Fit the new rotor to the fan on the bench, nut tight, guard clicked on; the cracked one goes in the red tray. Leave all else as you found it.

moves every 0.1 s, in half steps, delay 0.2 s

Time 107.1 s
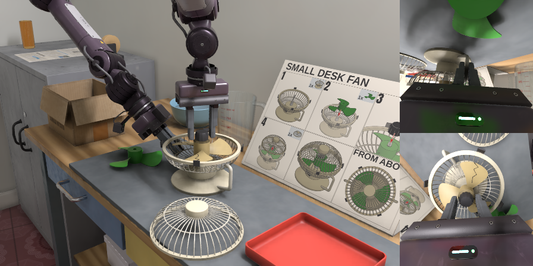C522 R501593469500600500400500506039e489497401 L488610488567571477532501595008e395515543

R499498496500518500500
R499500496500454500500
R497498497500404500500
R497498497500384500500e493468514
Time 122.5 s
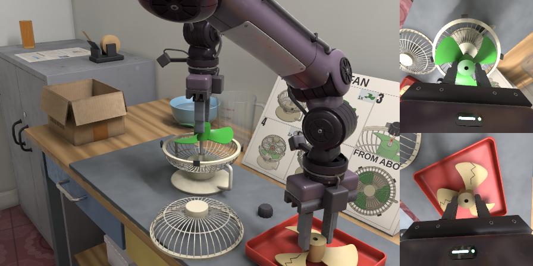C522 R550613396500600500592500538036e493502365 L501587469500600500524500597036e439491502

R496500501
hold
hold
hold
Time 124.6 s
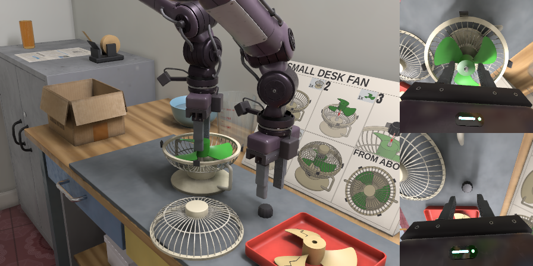C522 R535609433500600500568501573045e494499383 L501598469500600500524500597055e440496499

R496496499501500498500
R496496499
hold
hold
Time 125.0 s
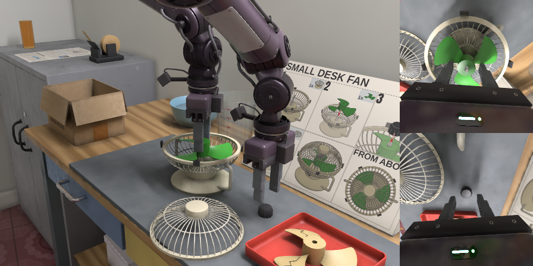C522 R534609433500600500568500573045e494499383 L501597469500600500524500597055e440496499

hold
L496498501
hold
R496500499 L496494501
R496512501 L497484501
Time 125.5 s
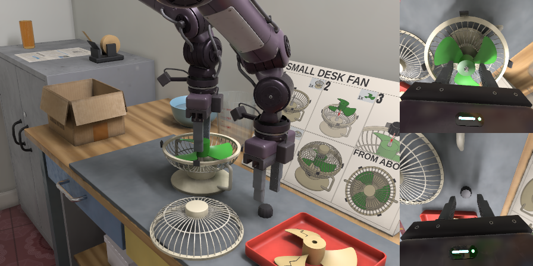C522 R535610433500600500568500573045e494499383 L501597469500600500524500597055e440496499

R496526501 L495470502501500498484
R496532501 L485454514498500493500
R496532501 L471444528496502486500
R496524501 L457454544492504474500e437464609
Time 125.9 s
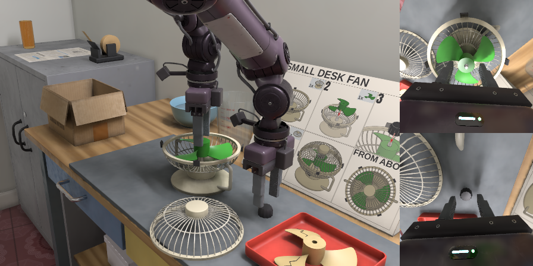C522 R535616433500600500568500573045e493503385 L500590471504600500524500597055e438492504

R496518501 L442470556490504467500e412476624
R496510501 L433488564488504462500e388498626
R497506501500500500460 L431506565487506459500e371518616
R498502499500500500460 L431520563487506459500e359536599
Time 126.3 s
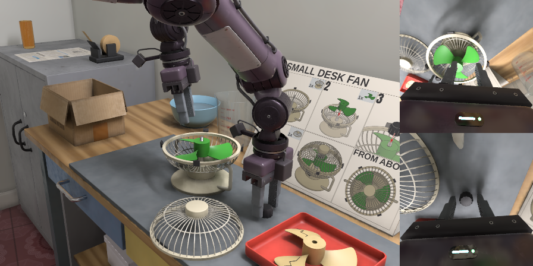C522 R534620433500600500568500573045e492506387 L488585484529595492528500596039e419487530

R496500499500500500460 L436532556487504459500e357548577
L464552532487504459500e391558547
R499498497 L497568503487504459500e431582521
R501500496500500500467 L515564488490504467500e474580502
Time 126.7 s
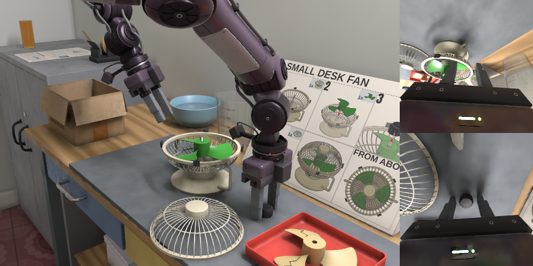C522 R534620433500600500568500573033e492506387 L477592493553583483531500595039e390496547

L517552487493502477500e500556494
R499500497 L513528488
L505510493498500495500
hold
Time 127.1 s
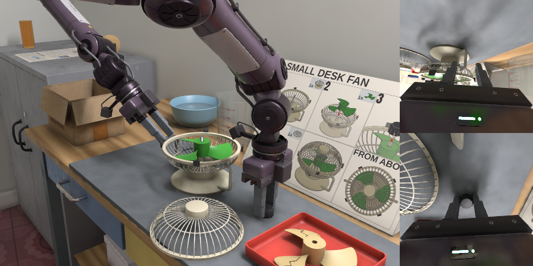C522 R534620433500600500568500573028e492506387 L481603491567571478532500595039e387508547

hold
hold
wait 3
L501498496
L504498495
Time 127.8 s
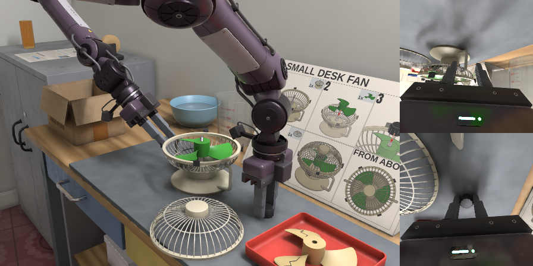C522 R534620433500600500568500573028e492506388 L481603491567571477532500595039e387509547

hold
hold
R498498499 L501500498
R498486499 L508508496
R496466499 L517518493
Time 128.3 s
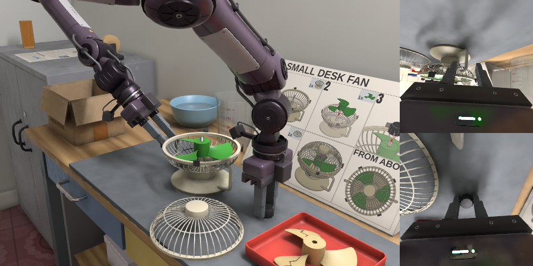C522 R534620433500600499568500573028e492506388 L481603490567571477532500595039e388509547

R494440500 L522524491
R492418504 L520524490
R488402509 L516518491
R483396513500498500500 L511512493500500500461
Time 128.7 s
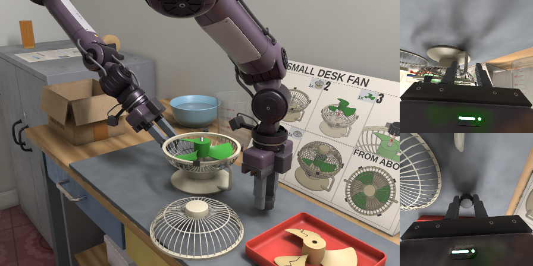C522 R534608434501600500568500573028e494498383 L486608489567571477532500595039e393512544

R474400525500490500500 L505506498
R462414537499480502500
R444444557499474502500
R431474571500472500500
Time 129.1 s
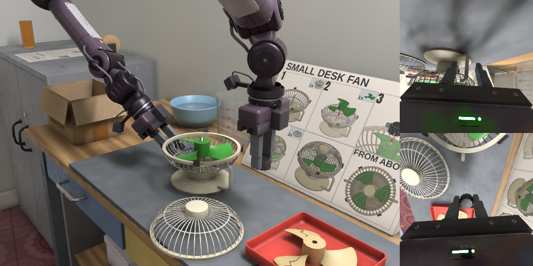C522 R528587439501600500562500578028e493485381 L488610488567571477532500595031e395514543

R426498578500474500500
R426508578500474500500
R428512572500472500500
R434508568502472501500
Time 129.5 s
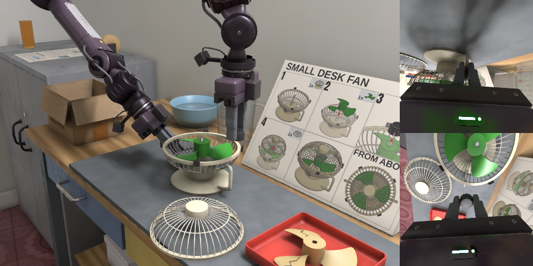C522 R513585456500600500545500589028e491483392 L488610488567571477532501595008e395514543

R447506556502474501500
R462504537500476500500
R479502518500484500500
hold
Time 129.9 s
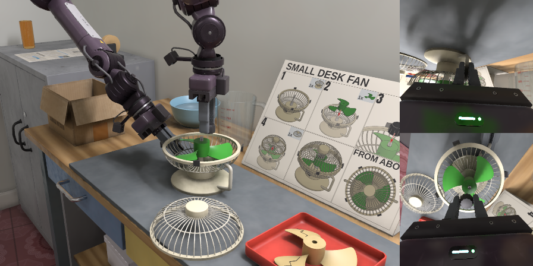C522 R502587469500600500526500597028e487484402 L488610488567571477532501595008e395514543

hold
hold
hold
hold
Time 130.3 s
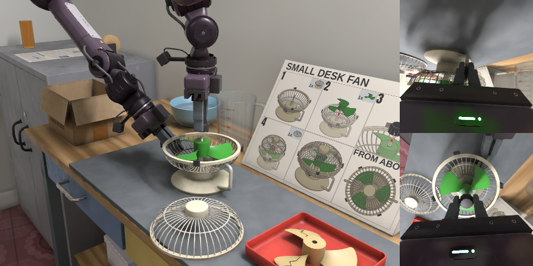C522 R501587469500600500524500597028e487484403 L488610488567571477532501595008e395514543

R499500496
hold
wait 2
R499502497
R497508497
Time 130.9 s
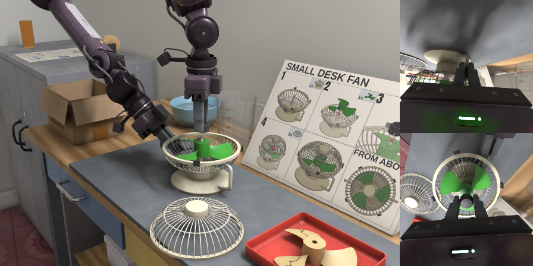C522 R501587469500600500524500597028e487484403 L488610488567571476532501595008e395514543

R496514499
R498518499
R499518497
R499514497
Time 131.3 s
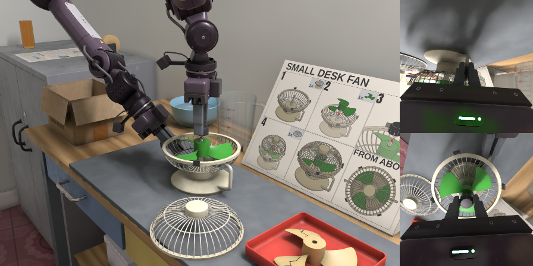C522 R501591469500600500524500597028e487486404 L488610488567571476532501595008e395514543

hold
hold
R501500498500550500500
R501500498500600500500
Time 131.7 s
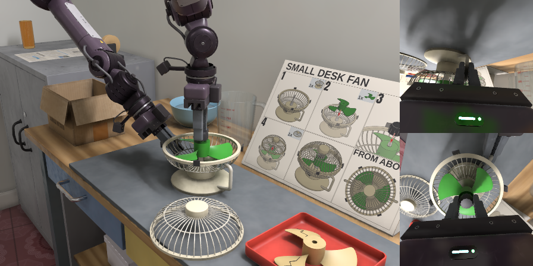C522 R501592469500600500524500597028e487487404 L488610488567571476532501595008e395514543

R501500496500616500500
R499500496500618500500
R500500494500618500500
R498500493500618500500e503518499
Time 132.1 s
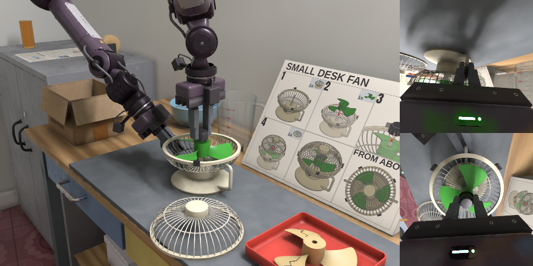C522 R501592470500600500587500549028e489494402 L488610488567571476532501595008e395514543

R496500492500620500500e499502502
R496500492500618500500e501504504
R496502494499618502500e500504506
R494502494499618502500e497500509 Le504504499
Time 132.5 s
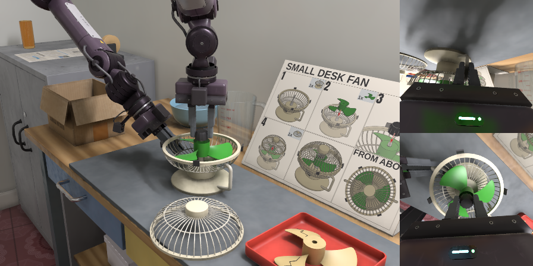C522 R502592470501600500593499463028e489496401 L488610488567570477532501595008e395513543

R494502494497618501500e497504509
R491502495499618502500e500504506
R491502495499618502500e500508506
R491500497499618502500e500510506
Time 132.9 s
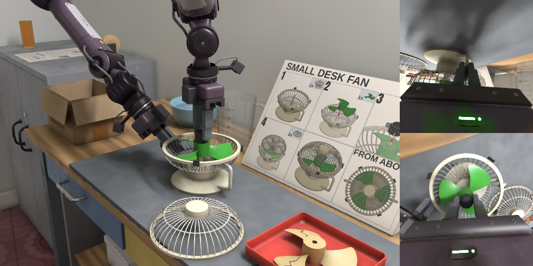C522 R502592469501600500528500404028e489496401 L488610488567570476532501595008e395514543

R492502497501618503500e500504506
R492502499501616503500e500500506
R491500501501616503500e500506506
R493500502499618502500e499508508
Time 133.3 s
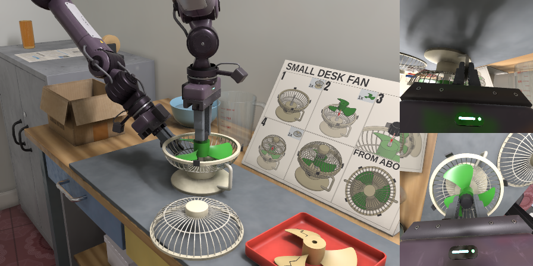C522 R502592469500600500443500418028e489496401 L488610488567571477532501595008e395513543

R495500502501618503500e497504508 Le510496497
R495500502502618501500e501504504
R497500503502618501500e500500506
R497500503502618501500e499506504
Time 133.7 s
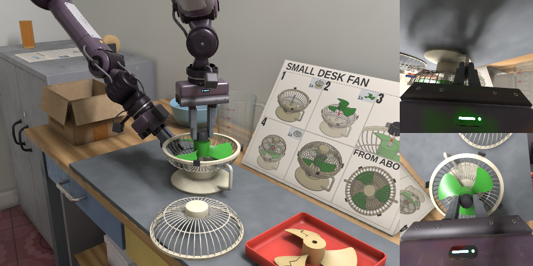C522 R501592469500600499400500493028e489496401 L488610488567571477532501595008e396513543

R499500502502618501500e501508503
R501500503502618501500
R504500501503620499500
R504500501501610498511e497524497
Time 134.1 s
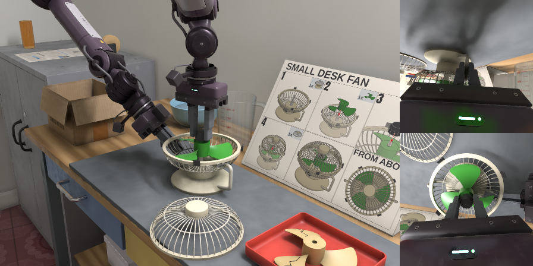C522 R501592469500600500441500581028e489498401 L488610488567571477532501595008e396513543

R504500499501570498500
R505500498501526498500
hold
R499500497
